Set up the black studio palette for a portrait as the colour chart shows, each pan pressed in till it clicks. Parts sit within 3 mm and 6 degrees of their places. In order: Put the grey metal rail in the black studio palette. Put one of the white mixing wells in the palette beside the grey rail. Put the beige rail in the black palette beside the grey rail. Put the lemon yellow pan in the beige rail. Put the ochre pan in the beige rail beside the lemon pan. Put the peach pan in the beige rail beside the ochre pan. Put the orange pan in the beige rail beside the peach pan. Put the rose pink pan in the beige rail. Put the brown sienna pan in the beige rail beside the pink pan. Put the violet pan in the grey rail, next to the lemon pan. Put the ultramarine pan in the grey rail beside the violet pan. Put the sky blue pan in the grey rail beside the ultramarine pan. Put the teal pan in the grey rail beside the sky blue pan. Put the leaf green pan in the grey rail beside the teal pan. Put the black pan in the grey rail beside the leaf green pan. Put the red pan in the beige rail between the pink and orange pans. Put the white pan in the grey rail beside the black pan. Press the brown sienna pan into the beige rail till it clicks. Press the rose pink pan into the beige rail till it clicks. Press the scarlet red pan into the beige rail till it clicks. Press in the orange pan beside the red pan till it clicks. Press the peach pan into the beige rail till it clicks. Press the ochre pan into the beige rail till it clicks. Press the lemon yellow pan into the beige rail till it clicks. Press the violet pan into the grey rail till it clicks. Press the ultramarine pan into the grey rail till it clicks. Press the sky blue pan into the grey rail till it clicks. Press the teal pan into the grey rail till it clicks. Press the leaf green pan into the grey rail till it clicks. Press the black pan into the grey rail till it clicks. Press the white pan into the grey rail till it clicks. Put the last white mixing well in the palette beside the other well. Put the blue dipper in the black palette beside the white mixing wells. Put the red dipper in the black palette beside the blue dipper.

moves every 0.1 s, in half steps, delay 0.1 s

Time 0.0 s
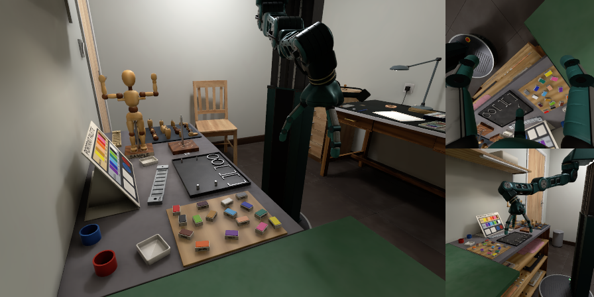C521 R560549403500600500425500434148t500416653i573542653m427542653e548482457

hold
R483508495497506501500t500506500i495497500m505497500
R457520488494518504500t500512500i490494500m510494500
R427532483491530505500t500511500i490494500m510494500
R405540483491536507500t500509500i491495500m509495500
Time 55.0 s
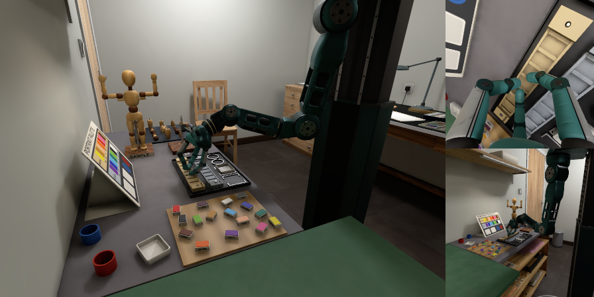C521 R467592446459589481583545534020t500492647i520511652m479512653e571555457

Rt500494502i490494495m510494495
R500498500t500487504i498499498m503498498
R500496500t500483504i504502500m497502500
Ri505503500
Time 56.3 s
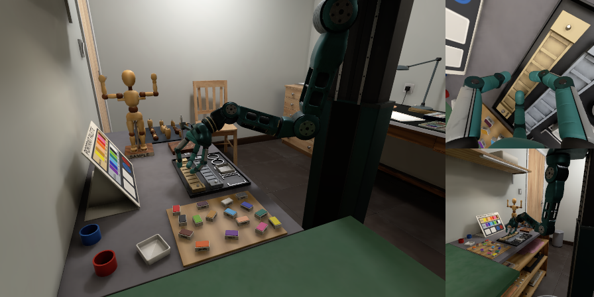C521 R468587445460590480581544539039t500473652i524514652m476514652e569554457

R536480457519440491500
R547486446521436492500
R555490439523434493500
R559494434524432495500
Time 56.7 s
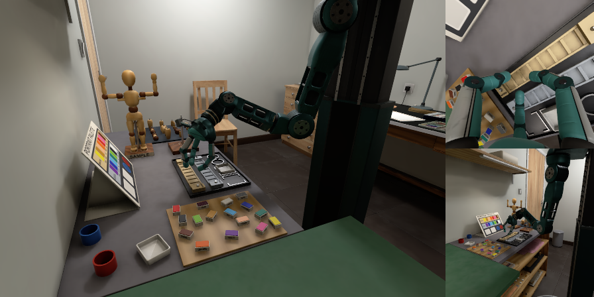C521 R476584436474595480559532574039t500473652i524514652m476514652e564554457

R563496429524432500500
R566498428523432501500
R569500426523432503500
R572500425521434507500
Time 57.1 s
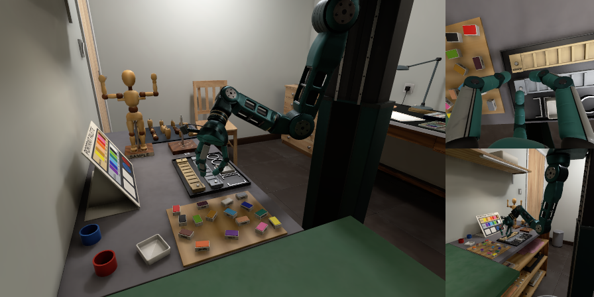C521 R489583422482597487517516597039t500473652i524514652m476514652e564553453

R576504420520434509500
R577504418519434511500
R577504418516436513500
R579504419513440515500
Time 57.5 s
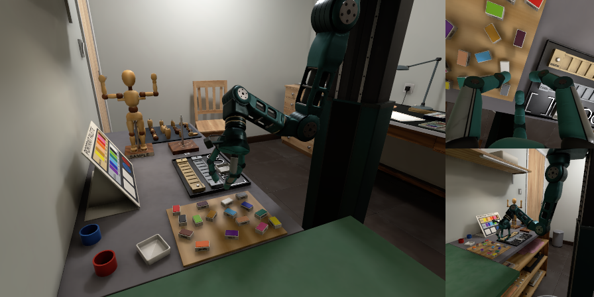C521 R505583406480598493470501595039t500473652i524514652m476514652e568554449

R582504418511444516500
R579504419509448515500
R575506423507454514500
R568506429506460511500
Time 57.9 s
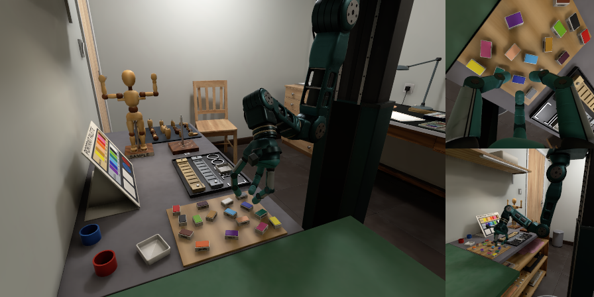C521 R521584389471595491437488576039t500473652i524514652m476514652e572554446

R554504445503472508500
R536502461500482504500
R517502481
R505500493
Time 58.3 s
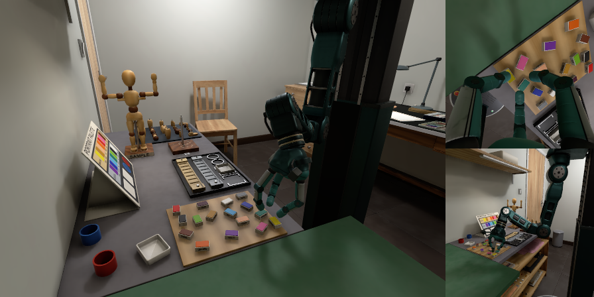C521 R530585379468594488425482564039t500473652i524514652m476514652e573554445

R500500500
hold
R500500500
hold
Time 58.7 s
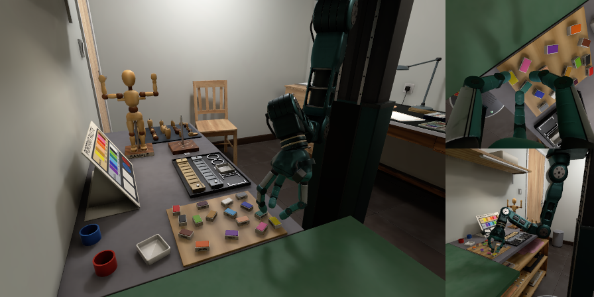C521 R531585378468594487425483563039t500473652i524514652m476514652e573554444

hold
R499518497
R498534495500502500500t500502500i498499500m502499500
R499534497t500504500i493496500m504498500
R500520500500502500500t500504500i495497500
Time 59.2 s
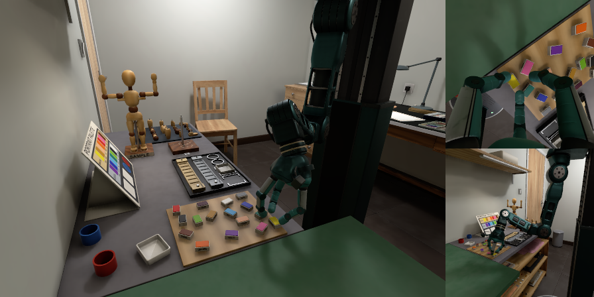C521 R530590378468594488425483564035t500475652i522513652m477513652e574554445

R500508500t500504500i496498500m504498500
Rt500504500i496498500m504498500
Rt500504500m504498500
Rt500502499i497498499m503498499
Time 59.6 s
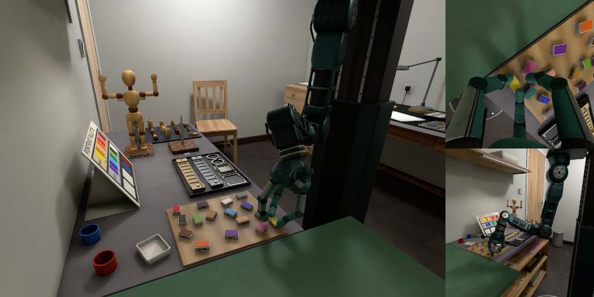C521 R530591378468594488426483565025t500479652i517510652m481511653e574554446

Rt500504498i494497497m507496497
Rt500507496i491495495m511494494
Rt500507497i494496496m509495495
Rt500504499i501500500m506497497
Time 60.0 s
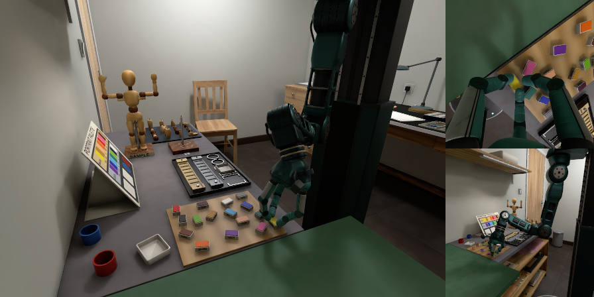C521 R530591378468594488426483565019t500479652i509505648m482511652e574554446

Rt500503499i504502502m504497498
hold
R500498500
R499484502500504500500
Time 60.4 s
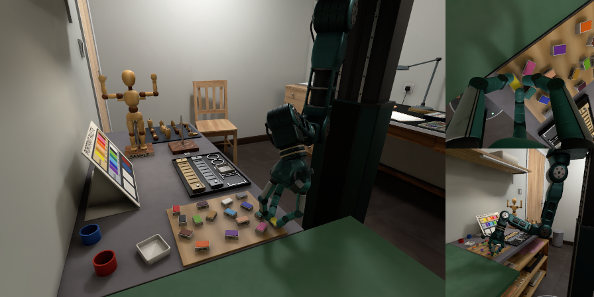C521 R530591378468594488426483565022t500479652i513507650m482511652e574554446

R496468505500508500500
R479464519500524500500
R458470536500542500500
R436478557500556500500
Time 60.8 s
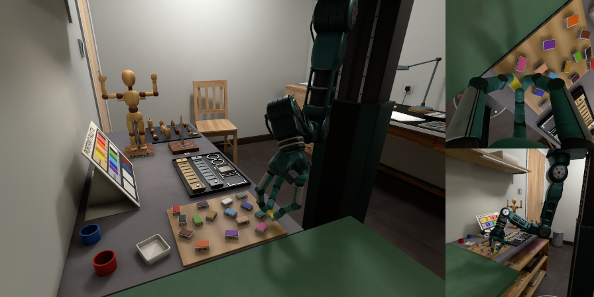C521 R526585382467594493437483576022t500479652i513507650m482511652e573554445

R421484570500562500500
R414490578500564500500
R414492578500562500500t500504499i499500500m506497498
R412496577502560501500t500505498i498499499m507496497
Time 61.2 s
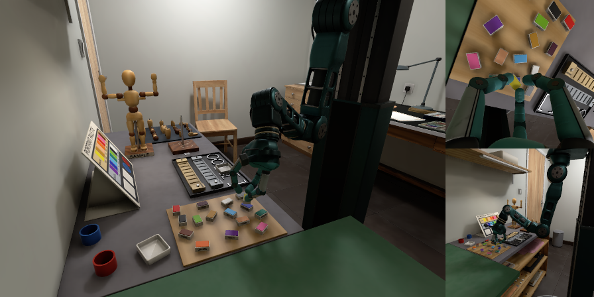C521 R510582397468594507475484595022t500479652i513507650m482511652e570554446

R411498579502560501500t500506498i497498499m508495497
R411500579501562503500t500507497i497498498m509495496
R411502579501562503500t500508496i496498498m510494495
R412506577502562501500t500509496
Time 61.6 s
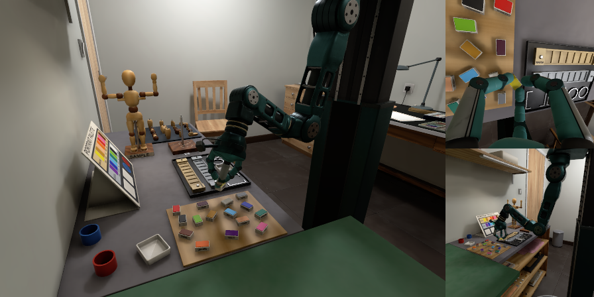C521 R492582414474594521518483597019t500478652i509505648m482510652e563553446

R413510575502564501500
R426514564501560503500
R444516548499550502500
R469520526499532502500
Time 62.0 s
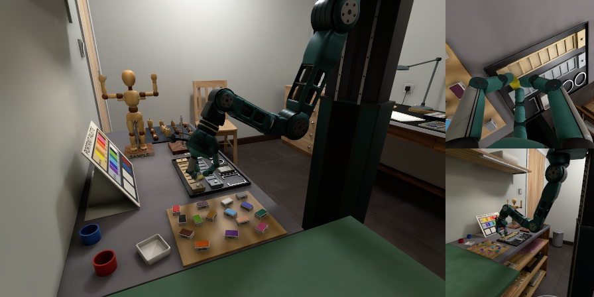C521 R477585428485594530556483581018t500478652i508505648m482510652e554550446

R489522510502516501500
R500516500t500507498i501501501m509495496
Rt500504498i505503502m505497497
R501502498499498502500t500504499i505503503m504498498
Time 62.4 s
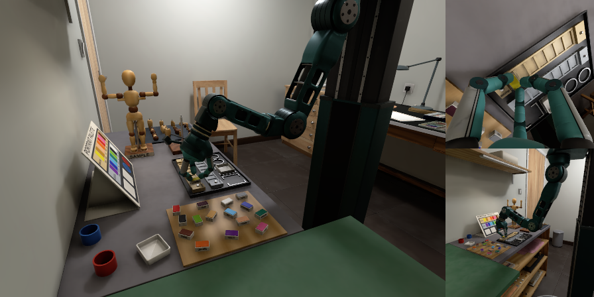C521 R476588429487594532561482577018t500478652i508505648m482510652e553550446

R500500500
hold
hold
hold
R500502500500504500500
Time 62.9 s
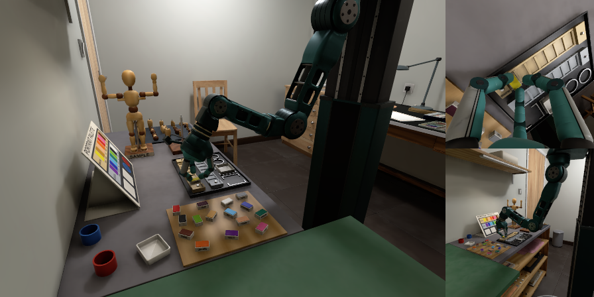C521 R476588429486594531561483577022t500478653i513507651m482511652e554550446

R501506503500506500500
R501508503500506500500
R502508501
R500508500
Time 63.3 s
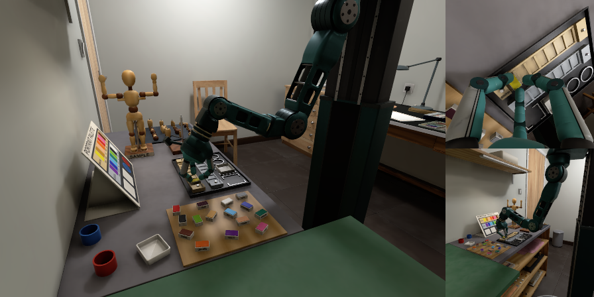C521 R476589429487594532564483575022t500478653i513507651m482511652e554550446

R500508500t500503498
R500504500t500501499i503502501m502499499
R500500500t500497500i508504502m498501500
R500498500t500495500i510506501m495503500
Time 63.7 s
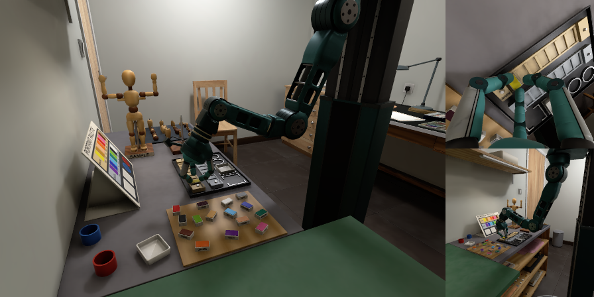C521 R476590429487594532564483575024t500478652i515509651m482511652e554550446

R500496500t500494500i508505501
R500496500
R500496500t500499500
hold
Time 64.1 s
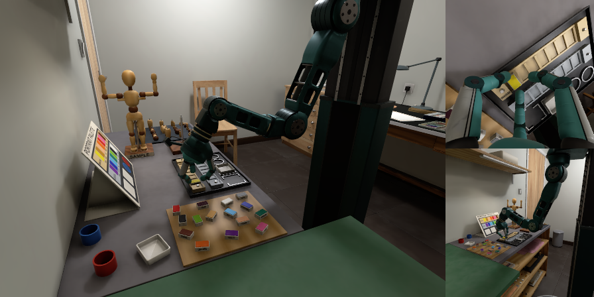C521 R476589429487594532564483575037t500472652i523513652m477513652e554550446

hold
hold
R500484500500498500500
R501468498500496500500
R503464488500488500500
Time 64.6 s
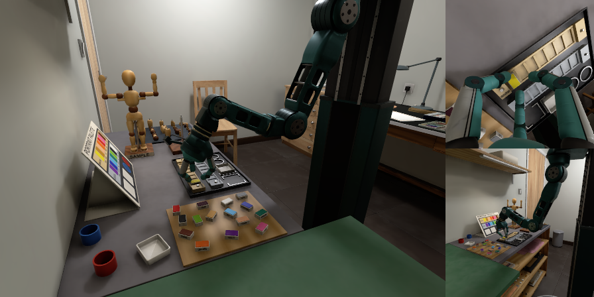C521 R476586429487594532563483576037t500473652i523513652m477513652e553550446

R509472475500476500500
R519482452500460500500
R527488429500448500500
R532496411501444498500
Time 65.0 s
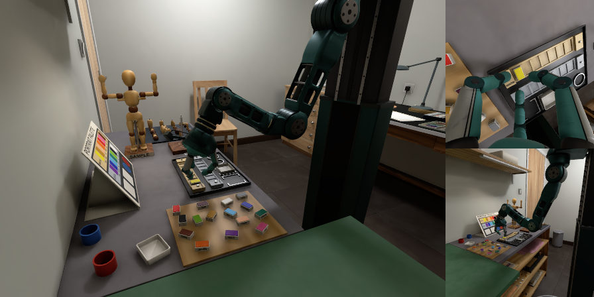C521 R479582420479594527542483589037t500473652i523513652m477513652e554550444

R534502406501446498500
R535508404500448500500
R533510405498452499500
R530512411498460499500
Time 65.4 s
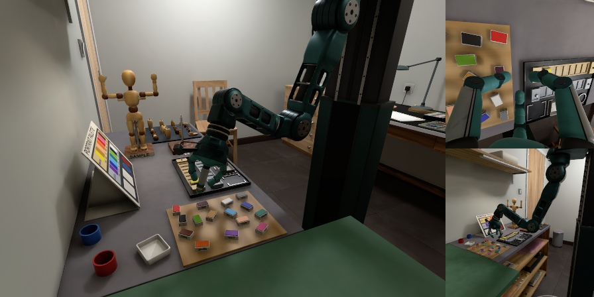C521 R485583400471594518506483598037t500473652i523513652m477513652e556550439

R528512421498468499500
R523510438500478500500
R516506459500486500500
R507502479
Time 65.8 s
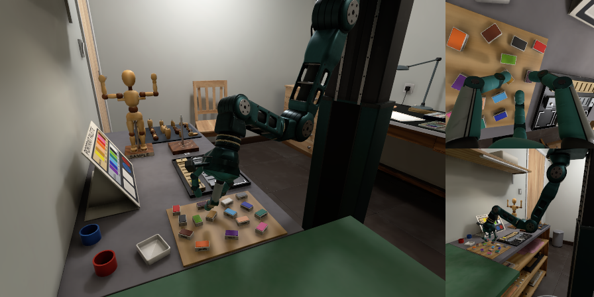C521 R490585387468594513489482598037t500473652i523513652m477513652e556549435

R502500494498498499500
R500500500
hold
hold
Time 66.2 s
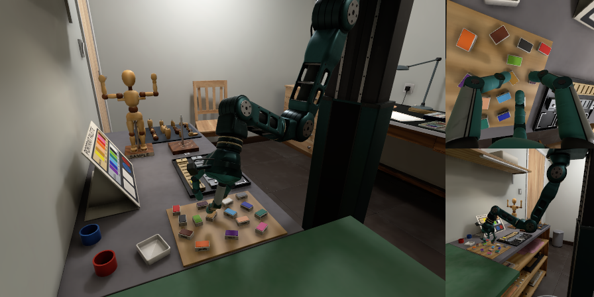C521 R490585386468594512488483598037t500473652i523513652m477513652e556549435

R497518501
R496534500t500502500i498499500m502499500
R496534500t500504500i496498500m504498500
R497520501
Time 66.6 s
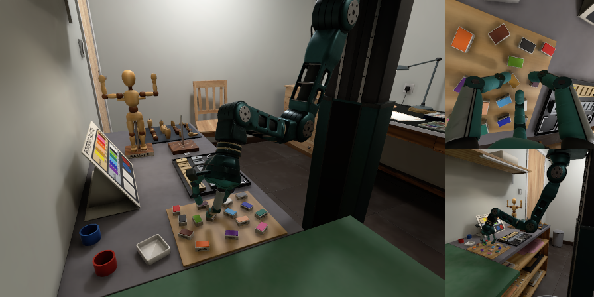C521 R490590386468594513488483598034t500475652i522513652m478513652e556549435

Rt500504500i496498500m504498500
Rt500504500i496498500m504498500
Rt500504500i496498500m504498500
Rt500501500i498499499m503498499
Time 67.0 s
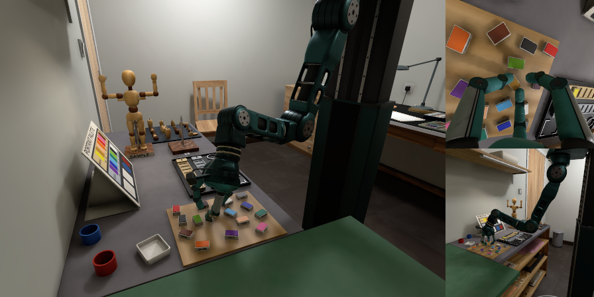C521 R490591386468594512488483598025t500479652i517510652m481511653e556549436

Rt500504498i495497497m507496496
Rt500507496i491495495m511494494
hold
hold
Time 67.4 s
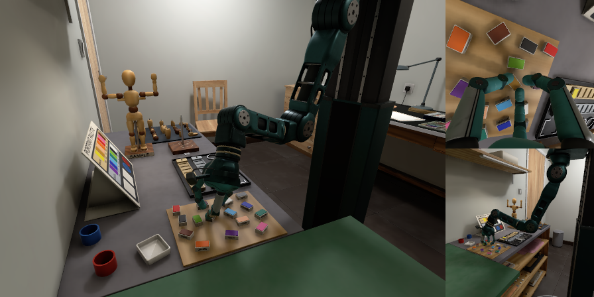C521 R490591386468594512488483598019t500478652i510506648m482510652e556549436

R500484500
R499470502500502500500
R494464515500512500500
R487470534500522500500
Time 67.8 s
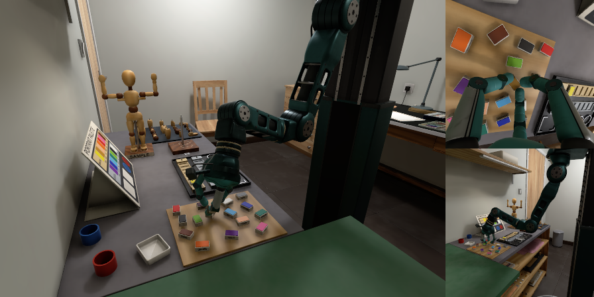C521 R489586387469594513491483598018t500478652i508505647m482510652e556549435

R478476560500532500500
R470480585500538500500
R464486598500542500500
R464492602500544500500
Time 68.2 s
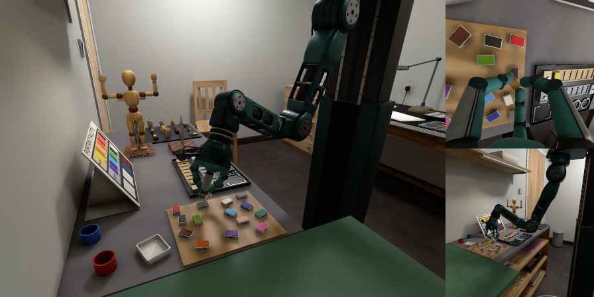C521 R484582403473594520516484597018t500478652i508505647m482510652e555549440

R464498602500542500500
R465502600502542501500
R464506598502542501500
R467510590502540501500
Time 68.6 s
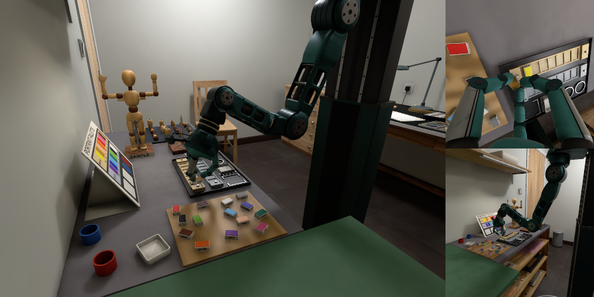C521 R477583424480594528544483588018t500478652i508505647m482510652e553550445

R473514571500534500500
R482518551500528500500
R491520526502518501500
R496522509502508501500
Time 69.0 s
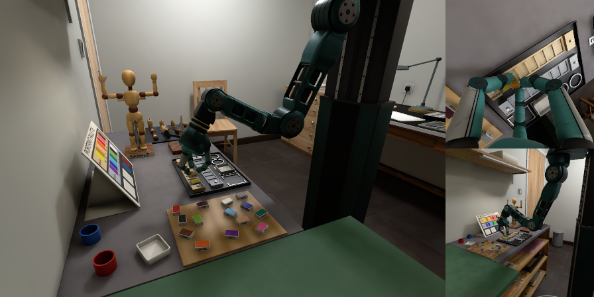C521 R473586435487594531561483577018t500478652i508505647m482510652e552550448

R500516500
hold
hold
hold
hold
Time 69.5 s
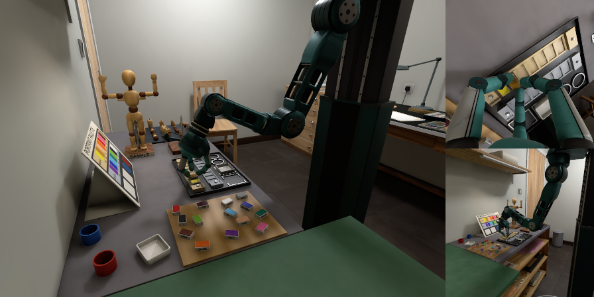C521 R473588435487594531562483577018t500478652i508505647m482510652e552550448

R500502500500502500500
R501506503500504500500
R501508503500504500500
R500508500
R500508500
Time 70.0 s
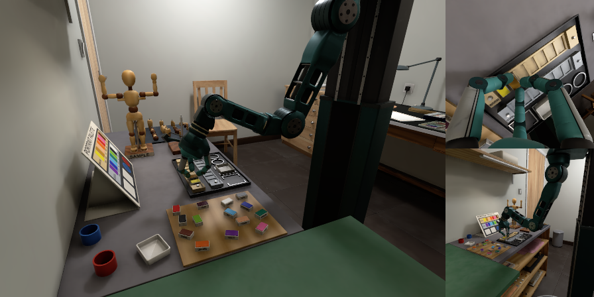C521 R473589436487594532563483576018t500478652i508505647m482510652e553550448

R500508500t500508497i501500500
R500504500t500505498i504502502m506496497
R500498500t500499500i511506504m500500499
Rt500495500i514508504m495503500
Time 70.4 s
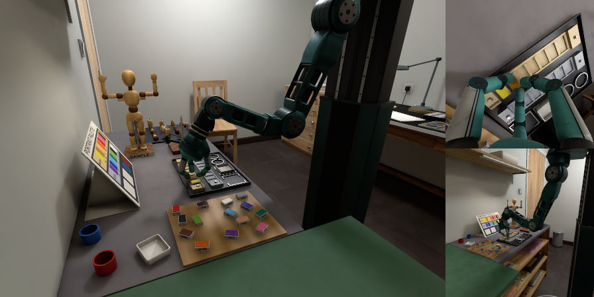C521 R473590436487594532563483576020t500478652i510506648m482510652e553550448

R500496500t500494500i512507503m494504500
Ri507504502
R500496500
Rm499500500
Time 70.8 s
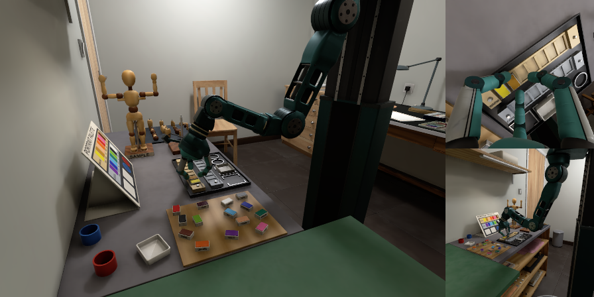C521 R473589436487594532563483576038t500472652i523513652m476514652e553550448

hold
hold
R501484498504494502500
R503470497509486504500
R506470492520468509500
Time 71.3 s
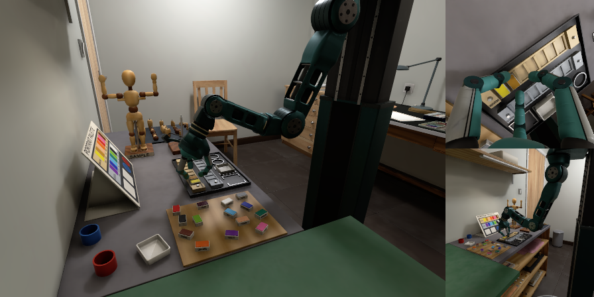C521 R473587436486593533561482577038t500472652i523513652m476514652e553550447

R511482490532452512500
R515490485539442515500
R516492483539440515500
R517496481539440515500
